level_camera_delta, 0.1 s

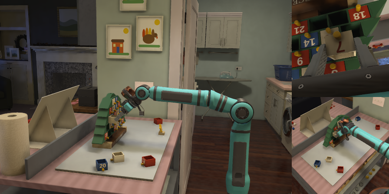R -159 448 1639, -67 73 14, -21 0 -98, 50. Base. Camera 638, 0 19 98, 100 -2 0

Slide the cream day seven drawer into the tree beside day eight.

R485500502500500500494
